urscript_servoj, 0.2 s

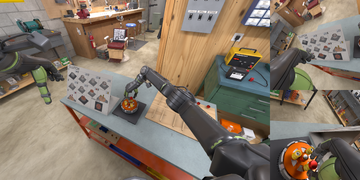R joints 69 11 -53 30 89 -80 -82, 611 -109 114, 0 0 -100, -2 100 0, 24, tips 15 28 124, 24 66 125, 6 66 125, -10 40 66, -22 39 59. L joints 103 53 -66 122 81 -101 65, 424 193 427, 0 0 -100, -100 0 0, 96, tips 15 12 123, 21 -106 124, 4 -106 125, -13 -107 122, -28 -104 102. Torso joints 462. Base. Camera 106 -18 657, 72 -17 -67, -22 -97 0
servoj([1.2003, 0.1962, -0.9254, 0.5305, 1.5516, -1.3999, -1.4375]) # right
rq_move(192) # right
set_thumb([0.015, 0.028, 0.124]) # right
set_index([0.024, 0.066, 0.125]) # right
set_middle([0.006, 0.066, 0.125]) # right
set_ring([-0.010, 0.040, 0.066]) # right
set_little([-0.022, 0.039, 0.059]) # right
servoj([1.8012, 0.9241, -1.1457, 2.1308, 1.4074, -1.7694, 1.1399]) # left
rq_move(0) # left
set_thumb([0.015, 0.012, 0.123]) # left
set_index([0.021, -0.106, 0.124]) # left
set_middle([0.004, -0.106, 0.125]) # left
set_ring([-0.013, -0.107, 0.122]) # left
set_little([-0.028, -0.104, 0.102]) # left
set_torso([0.462])
set_base([0.000, 0.000, 0.0000])

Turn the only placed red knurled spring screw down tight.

servoj([1.1997, 0.1968, -0.9263, 0.5329, 1.5504, -1.3987, -1.4346]) # right
rq_move(206) # right
set_thumb([0.015, 0.033, 0.124]) # right
set_index([0.024, 0.062, 0.125]) # right
set_middle([0.006, 0.061, 0.125]) # right
servoj([1.8008, 0.9245, -1.1459, 2.1301, 1.4072, -1.7689, 1.1391]) # left
set_base([0.000, 0.000, 0.0001])
